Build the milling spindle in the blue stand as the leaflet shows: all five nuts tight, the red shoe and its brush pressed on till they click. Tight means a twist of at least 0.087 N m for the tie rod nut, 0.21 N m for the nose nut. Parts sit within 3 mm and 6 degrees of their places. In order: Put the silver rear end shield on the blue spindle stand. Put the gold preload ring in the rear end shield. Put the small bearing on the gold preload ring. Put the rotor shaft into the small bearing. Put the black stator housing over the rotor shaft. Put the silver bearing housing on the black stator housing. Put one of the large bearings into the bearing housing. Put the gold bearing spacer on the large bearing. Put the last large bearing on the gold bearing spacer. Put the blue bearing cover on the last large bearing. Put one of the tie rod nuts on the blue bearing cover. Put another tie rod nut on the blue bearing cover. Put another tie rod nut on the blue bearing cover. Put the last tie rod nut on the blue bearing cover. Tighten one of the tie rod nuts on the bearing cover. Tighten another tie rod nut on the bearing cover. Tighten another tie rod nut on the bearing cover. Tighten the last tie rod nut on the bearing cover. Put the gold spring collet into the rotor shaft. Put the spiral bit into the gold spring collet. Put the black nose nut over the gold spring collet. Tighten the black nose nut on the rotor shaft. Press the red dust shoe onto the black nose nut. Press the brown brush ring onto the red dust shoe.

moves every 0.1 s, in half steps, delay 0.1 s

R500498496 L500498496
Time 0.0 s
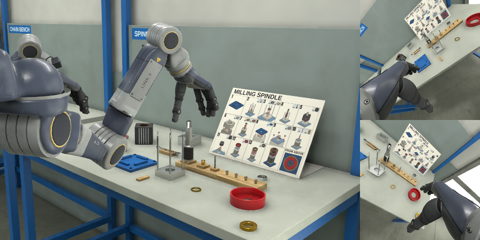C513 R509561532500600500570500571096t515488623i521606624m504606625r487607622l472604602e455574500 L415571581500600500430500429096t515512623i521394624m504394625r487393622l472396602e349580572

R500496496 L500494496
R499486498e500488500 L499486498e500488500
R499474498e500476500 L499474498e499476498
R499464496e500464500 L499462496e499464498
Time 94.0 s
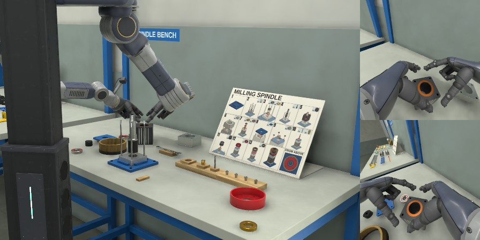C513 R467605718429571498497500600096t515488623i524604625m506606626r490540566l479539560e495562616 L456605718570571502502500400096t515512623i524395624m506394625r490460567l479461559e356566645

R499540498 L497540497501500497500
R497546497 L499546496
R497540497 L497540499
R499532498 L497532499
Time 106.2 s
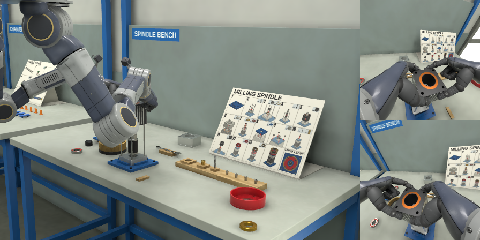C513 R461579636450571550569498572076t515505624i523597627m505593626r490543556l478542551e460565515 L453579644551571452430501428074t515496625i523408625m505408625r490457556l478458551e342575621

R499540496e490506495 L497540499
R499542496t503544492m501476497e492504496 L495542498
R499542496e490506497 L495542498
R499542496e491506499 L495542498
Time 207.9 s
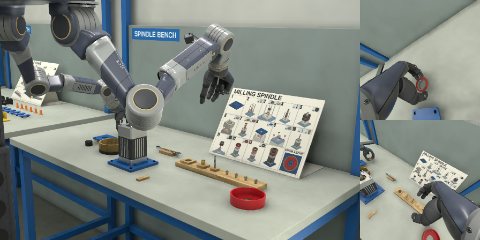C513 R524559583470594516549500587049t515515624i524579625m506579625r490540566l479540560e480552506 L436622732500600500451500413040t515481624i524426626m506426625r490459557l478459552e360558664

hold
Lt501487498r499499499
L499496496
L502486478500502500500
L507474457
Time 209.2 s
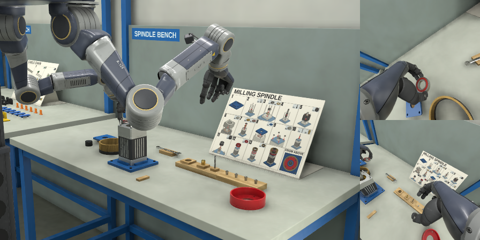C513 R524559583470594516549500587049t515515624i524579625m506579625r490540566l479540560e480552506 L444602698500600501443501418040t515481624i524426626m506426625r490458556l478459551e354565654

L518448412498508501500
L520450411498508501500
L520450411498508501500e527494509
L518450412500506500500e533490513
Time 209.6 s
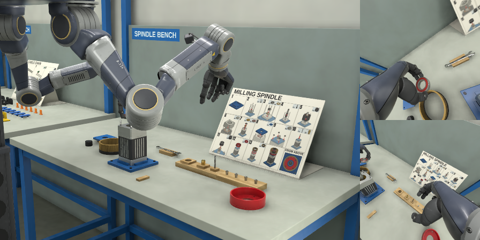C513 R524559583470594516549500587049t515515624i524579625m506579625r490540566l479540560e480552506 L449591679500600500439500421040t515481624i524426626m506426625r490458556l478459551e358566654

L518450412500506500500
L518450412498508501500t502486498
L519448414498508501500
L516448413500508500500
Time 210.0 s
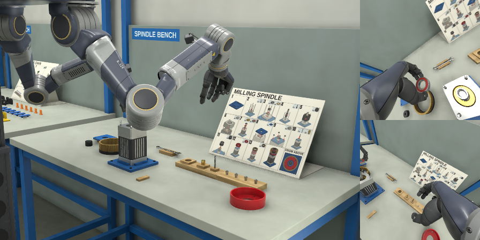C513 R524559583470594516549500587049t515515624i524579625m506579625r490540566l479540560e480552506 L453580660500600500435500424040t515481624i524426626m506426625r490458556l478459551e368563656

L516450413500508500500e566474510
L517458419500506500500
L511492445500504500500
L503530473498502501500
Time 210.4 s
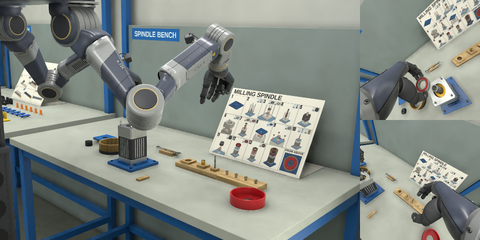C513 R524559583470594516549500587049t515515624i524579625m506579625r490540566l479540560e480552506 L457571644500600501431501427040t515481625i524426626m506426625r490458556l478459551e379560657

L499544492
L496536500
L496520500
hold
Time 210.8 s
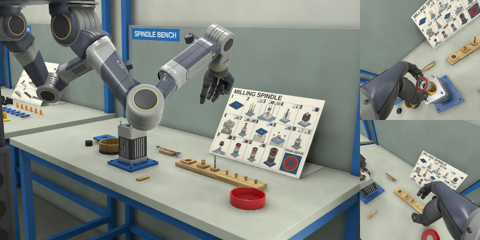C513 R524559583470594516549500587049t515515624i524579625m506579625r490540566l479540560e480552506 L457579640500600500431500428040t515481625i524426626m506426625r490458556l478459551e376563653

hold
hold
hold
L496498501
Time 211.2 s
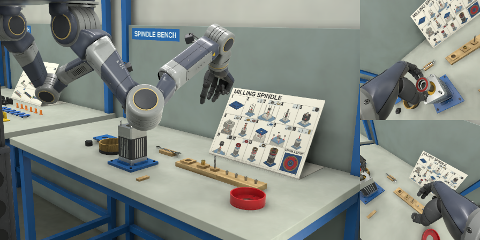C513 R524559583470594516549500587049t515515624i524579625m506579625r490540566l479540560e480552506 L458580640500600500431500428040t515481625i524426626m506426625r490458556l478459551e376563653

L494498502
L494498502
hold
hold
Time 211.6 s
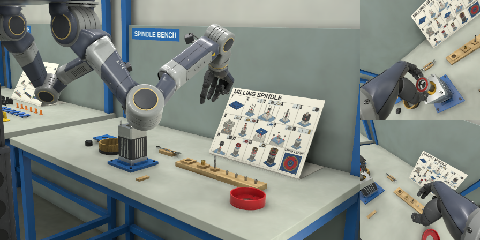C513 R524559583470594516549500587049t515515624i524579625m506579625r490540566l479540560e480552506 L457580640500600500431500428040t515481625i524426626m506426625r490458556l478459551e376563653

L496498501499500498500
L496500501497500497500
L496504501497500497500
L496508500
L496512500
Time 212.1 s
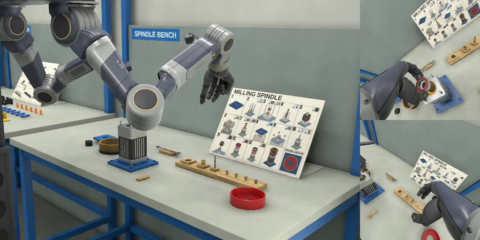C513 R524559583470594516549500587049t515515624i524579625m506579625r490540566l479540560e480552506 L457580640501600498431500428040t515481625i524426626m506426625r490458556l478459551e374564652

L497512499
hold
hold
Lt500487498
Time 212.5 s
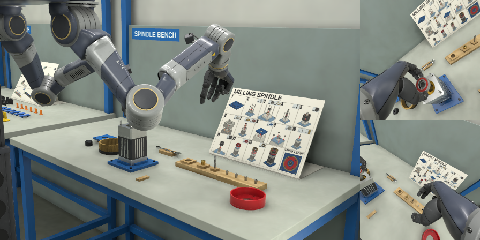C513 R524559583470594516549500587049t515515624i524579625m506579625r490540566l479540560e480552506 L457582640501600498431500428040t515481625i524426626m506426625r490458556l478459551e373565652

hold
hold
hold
hold
